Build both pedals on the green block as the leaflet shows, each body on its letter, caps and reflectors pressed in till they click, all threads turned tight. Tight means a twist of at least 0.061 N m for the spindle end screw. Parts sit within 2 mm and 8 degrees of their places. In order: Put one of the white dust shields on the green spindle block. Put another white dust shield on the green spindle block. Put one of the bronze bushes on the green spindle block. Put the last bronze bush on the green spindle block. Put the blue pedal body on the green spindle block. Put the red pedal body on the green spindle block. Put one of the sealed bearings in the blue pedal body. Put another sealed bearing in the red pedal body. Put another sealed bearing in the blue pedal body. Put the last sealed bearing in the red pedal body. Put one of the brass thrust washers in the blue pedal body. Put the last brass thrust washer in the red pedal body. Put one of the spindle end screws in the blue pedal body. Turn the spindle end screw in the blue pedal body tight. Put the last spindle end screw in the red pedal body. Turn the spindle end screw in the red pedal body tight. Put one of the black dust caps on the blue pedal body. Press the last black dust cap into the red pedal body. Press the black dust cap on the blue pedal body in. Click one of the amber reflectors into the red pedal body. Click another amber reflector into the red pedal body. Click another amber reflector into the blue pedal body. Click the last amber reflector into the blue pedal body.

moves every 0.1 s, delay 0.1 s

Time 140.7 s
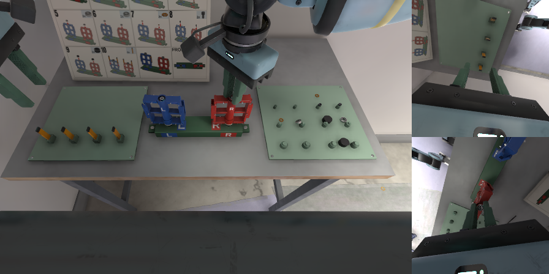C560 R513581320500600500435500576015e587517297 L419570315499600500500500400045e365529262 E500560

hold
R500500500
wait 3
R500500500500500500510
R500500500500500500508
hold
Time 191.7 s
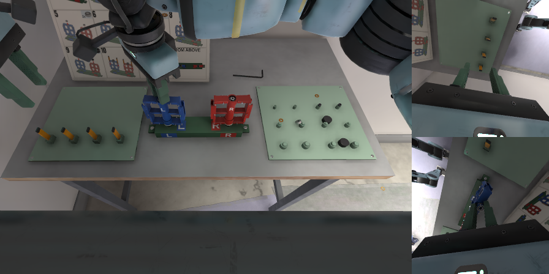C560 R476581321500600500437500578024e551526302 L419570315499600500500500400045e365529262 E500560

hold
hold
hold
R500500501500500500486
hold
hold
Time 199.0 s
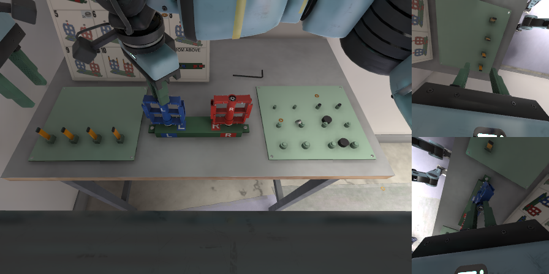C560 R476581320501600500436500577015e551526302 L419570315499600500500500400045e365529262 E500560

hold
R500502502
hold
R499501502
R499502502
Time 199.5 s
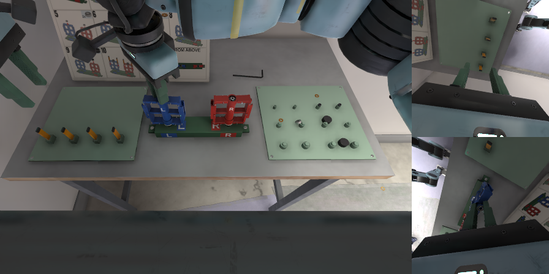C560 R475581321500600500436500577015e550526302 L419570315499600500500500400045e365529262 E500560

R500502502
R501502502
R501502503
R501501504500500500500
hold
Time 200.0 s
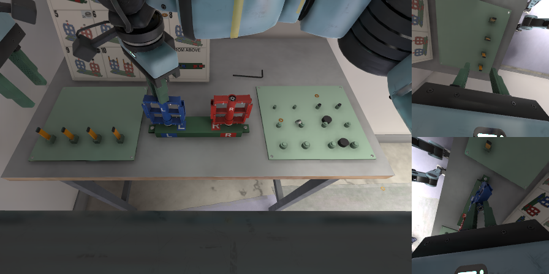C560 R476581321500600500436500577015e550526302 L419570315499600500500500400045e365529262 E500560

R501502503
R500502503
R500502503
R501502503
hold
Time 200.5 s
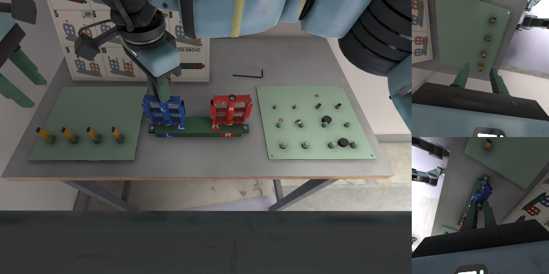C560 R476581322500600499436501576015e551527302 L419570315499600500500500400045e365529263 E500560

R502501502
hold
R501502501
R501502499
R502501497
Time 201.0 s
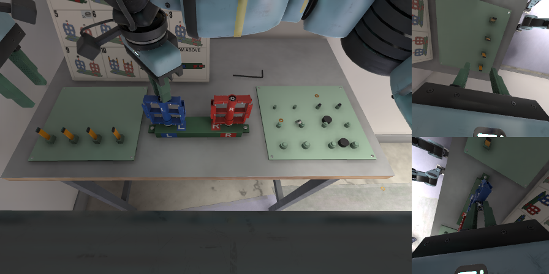C560 R477581322500600500436500577015e551527302 L419570315499600500500500400045e365529262 E500560

hold
R501502499
R500502498
hold
R500502498
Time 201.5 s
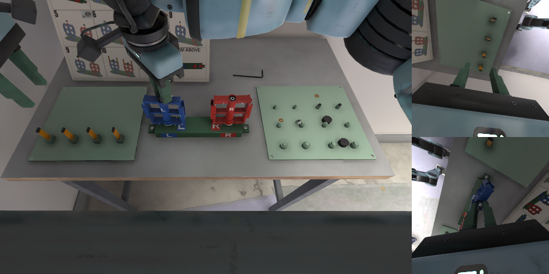C560 R477581321500600500436500577015e552526302 L419570315499600500500500400045e365529262 E500560

R499502498
hold
R498501498
hold
hold
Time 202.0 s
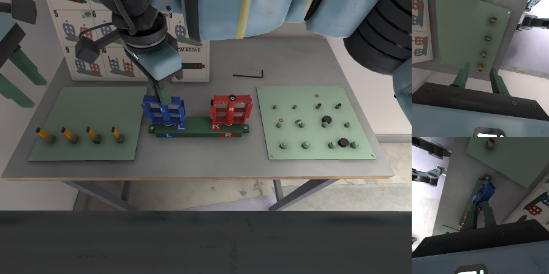C560 R477581320500600500436500577015e552526302 L419570315499600500500500400045e365529262 E500560

R499502500
R498502500
hold
R498502499
R498501500
hold
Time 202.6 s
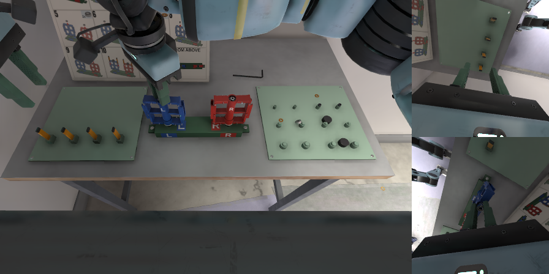C560 R476581320500600500436500577015e551526302 L419570315499600500500500400045e365529262 E500560

R498502501
hold
hold
R499501501
R498501502
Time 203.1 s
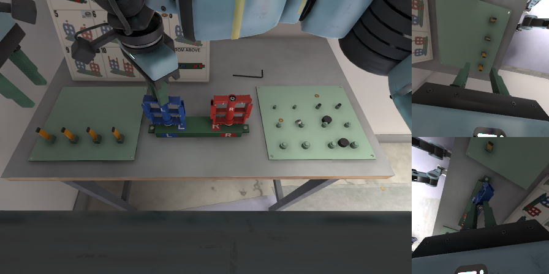C560 R476581320500600500436500577015e551526302 L419570315499600500500500400045e365529262 E500560

hold
R499502501
R500502502
R499502502
hold
R500501502
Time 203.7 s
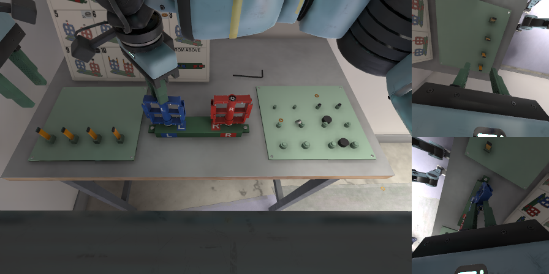C560 R475581321500600500436501577015e550527302 L419570315499600500500500400045e365529262 E500560

R500502503
hold
R500501504
R500502505
hold
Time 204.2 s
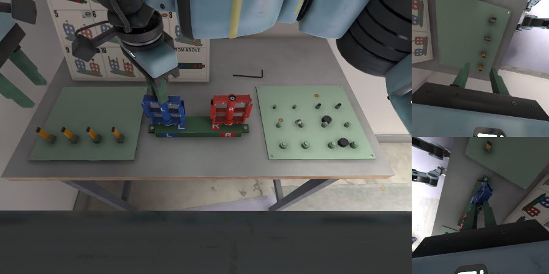C560 R475581321500600499436501577015e550527302 L419570315499600500500500400045e365529263 E500560

hold
R500501503
R501502502
R501502500
R501501499
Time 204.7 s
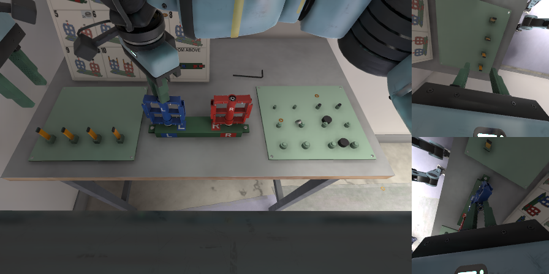C560 R476581321500600499436501577015e551527302 L419570315499600500500500400045e365529262 E500560

hold
hold
R500502500
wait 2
R501501501
R502502501
hold
R502501501
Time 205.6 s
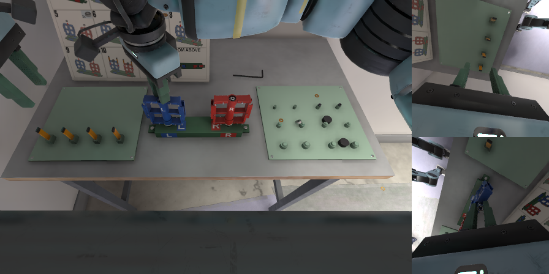C560 R476581321500600500436500577015e551526302 L419570315499600500500500400045e365529262 E500560

R503502501
hold
R502501501
R502501500
R501502499
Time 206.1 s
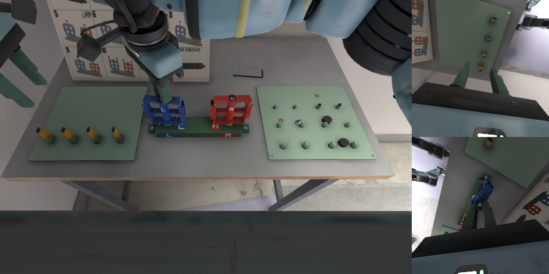C560 R477581321500600500436500577015e552527302 L419570315499600500500500400045e365529262 E500560

hold
R501502498
R501501498
hold
R500502499
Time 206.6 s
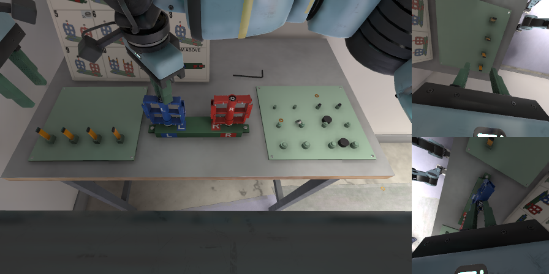C560 R478581321500600500436500577015e553526302 L419570315499600500500500400045e365529262 E500560

hold
R500502498
R500501498
hold
R500502497
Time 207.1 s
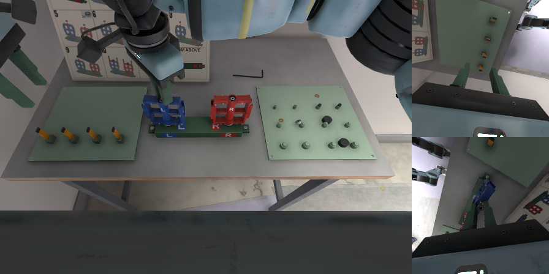C560 R478581320500600500436500577015e553526302 L419570315499600500500500400045e365529262 E500560

R500502496
R500502495
hold
R500501497
R500501498
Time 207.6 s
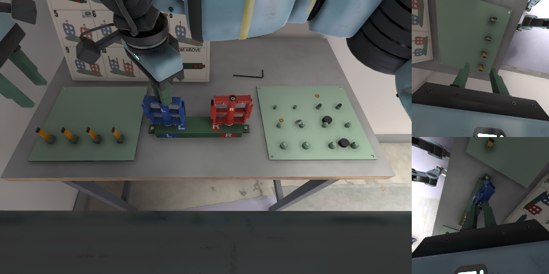C560 R477581320500600501436499577015e553526302 L419570315499600500500500400045e365529262 E500560

R500502499
R499502501
hold
R499502501
hold
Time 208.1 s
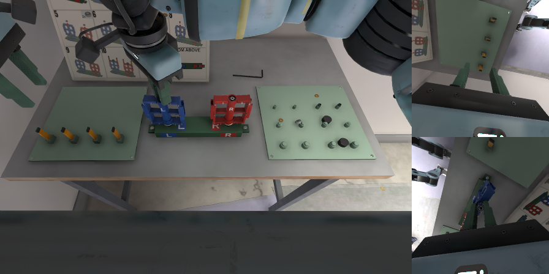C560 R477581320500600500436500577015e552526302 L419570315499600500500500400045e365529262 E500560

hold
hold
R499501500
R499501499
R498502499
R498502499
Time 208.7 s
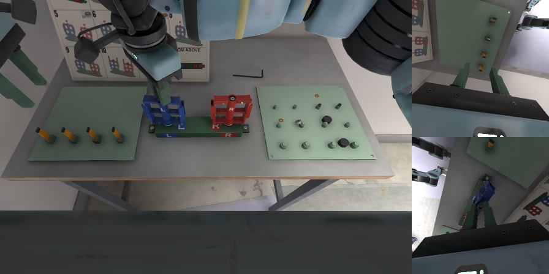C560 R477581320500600500436500577015e552526302 L419570315499600500500500400045e365529262 E500560

R498501500
R498501500
hold
R499502500
hold
R498502501
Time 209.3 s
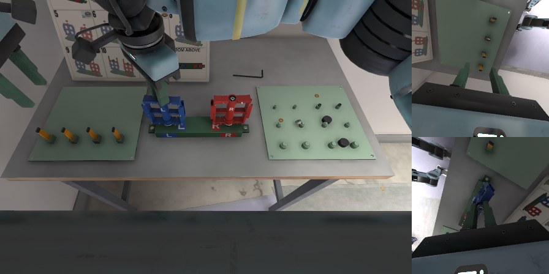C560 R476581320500600500436500577015e551526302 L419570315499600500500500400045e365529262 E500560

hold
R499501502
R499501502
R499502502
R500502502
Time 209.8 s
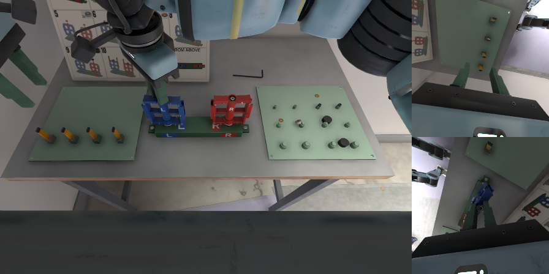C560 R475581320500600500436500577015e550527302 L419570315499600500500500400045e365529262 E500560

hold
R501501502
R501502503
R502502502
hold
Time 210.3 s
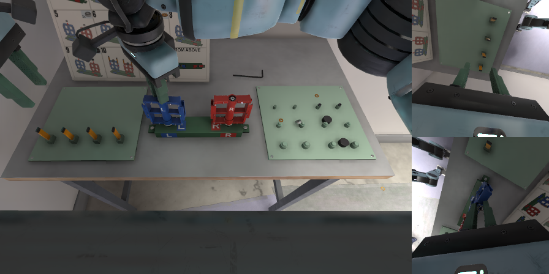C560 R475581321500600500436500577015e550527302 L419570315499600500500500400045e365529262 E500560

hold
R500500500
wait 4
R500500501500500500510
R500500501500500500508
R500500500
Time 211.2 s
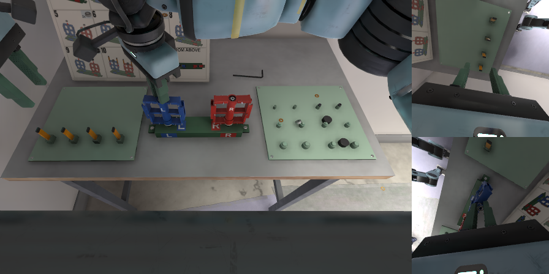C560 R476581321500600500436500577018e551527302 L419570315499600500500500400045e365529262 E500560

hold
hold
hold
R500500500500500500486
hold
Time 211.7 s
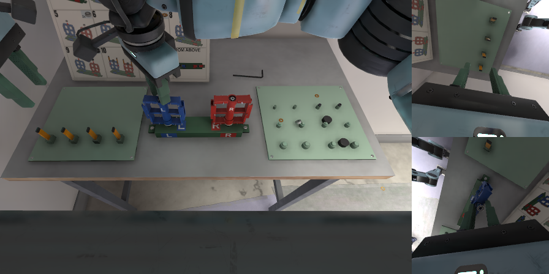C560 R476581321500600500436500577023e551527302 L419570315499600500500500400045e365529262 E500560

hold
hold
R500501500500500500493
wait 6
R500501500500500500510
R500501500500500500508
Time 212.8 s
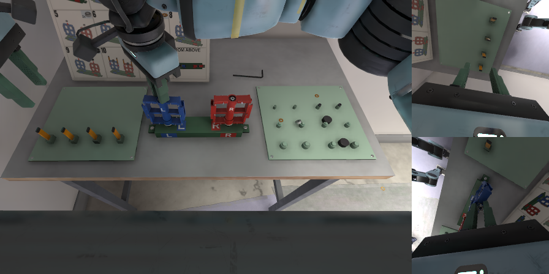C560 R476581321500600500436500577017e551527302 L419570315499600500500500400045e365529262 E500560

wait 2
R500500500
hold
R500499501
hold
R500500500500500500477
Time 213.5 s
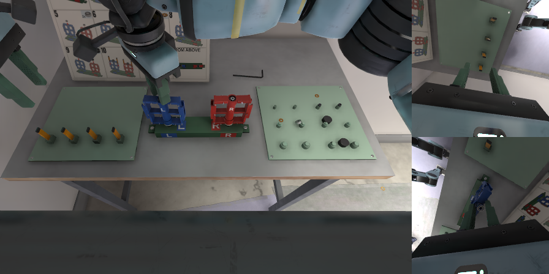C560 R476581321500600500436500577023e551527302 L419570315499600500500500400045e365529262 E500560

hold
hold
hold
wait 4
R500500500500500500510
R500500500500500500508
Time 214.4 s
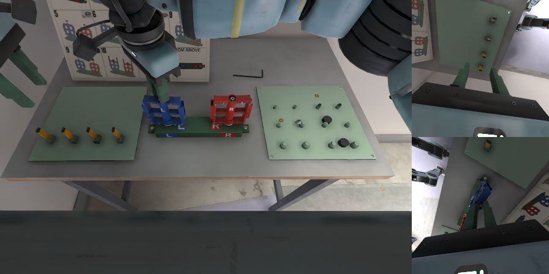C560 R476581321500600500436500577015e551526302 L419570315499600500500500400045e365529262 E500560

hold
hold
hold
R500499500
R500498500
hold
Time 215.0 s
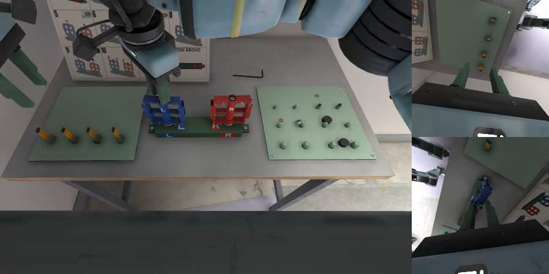C560 R476580321500600500436500577023e551526302 L419570315499600500500500400045e365529262 E500560

hold
hold
hold
R500499500500500500477
hold
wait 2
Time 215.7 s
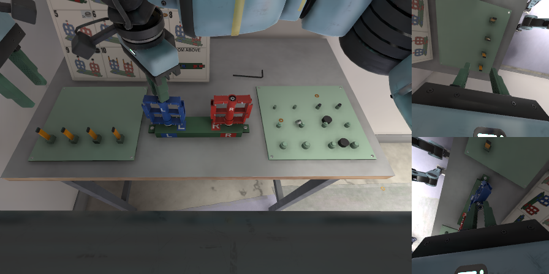C560 R476580321500600500436500577015e551526302 L419570315499600500500500400045e365529262 E500560

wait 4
R500499499
R499499498
R499499497
R499500497
R499500497
hold
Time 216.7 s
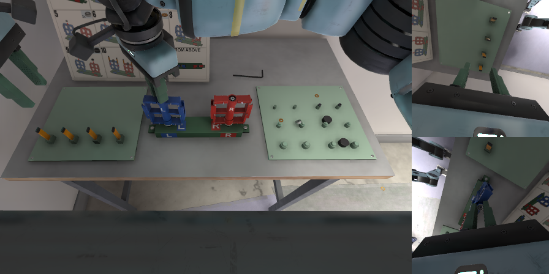C560 R475579320500600500436500577015e551526302 L419570315499600500500500400045e365529262 E500560

hold
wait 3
R500501500
R500502500
R500503500
hold
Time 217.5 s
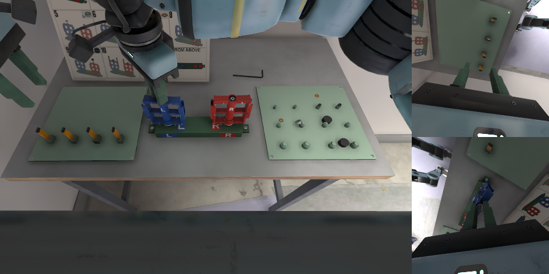C560 R475580320500600500436500577015e550526302 L419570315499600500500500400045e365529262 E500560

R500500500
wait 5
R501500499
R501501498
R502501500
R503501502
